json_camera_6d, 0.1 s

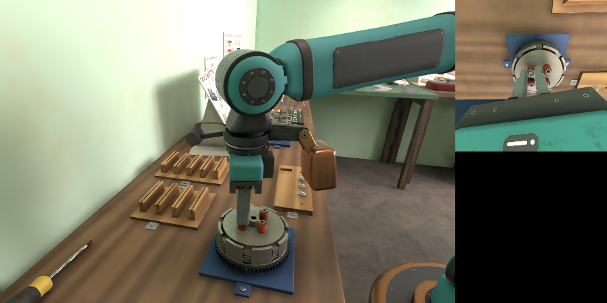R 26 107 465, -1 92 40, 2 -39 92, 16. Camera 371, 1 -92 -39
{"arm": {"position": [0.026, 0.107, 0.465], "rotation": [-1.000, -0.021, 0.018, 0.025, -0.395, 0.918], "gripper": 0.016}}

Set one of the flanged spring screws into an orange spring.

{"arm": {"position": [0.026, 0.109, 0.466], "rotation": [-0.914, -0.169, 0.369, 0.406, -0.358, 0.841], "gripper": 0.000}}
